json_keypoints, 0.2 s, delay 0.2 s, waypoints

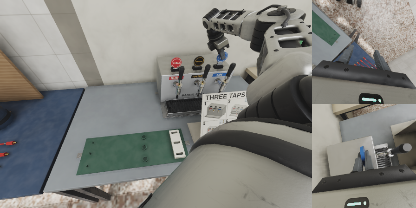R 339 -741 1031, -32 -47 -82, -82 57 0, 7. L 320 329 1159, 1 0 -100, 0 100 0, 61. Base. Head -42 47. Camera 100 -53 1341, 51 -45 -73, -66 -75 0
{"right": {"points": [377.6, -685.1, 1130.2, 350.2, -748.9, 1031.4, 327.8, -733.4, 1031.3]}, "left": {"points": [319.4, 329.5, 1278.9, 320.3, 369.8, 1158.9, 320.0, 288.9, 1159.0]}, "base": [0.0, 0.0, 0.000], "head": [-0.726, 0.821]}

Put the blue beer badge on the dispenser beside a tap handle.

{"right": {"points": [376.9, -686.1, 1125.0, 347.3, -746.9, 1025.4, 330.6, -735.4, 1025.4]}, "left": {"points": [318.4, 329.8, 1278.9, 320.0, 370.0, 1158.9, 320.0, 289.1, 1159.0]}, "head": [-0.723, 0.821]}
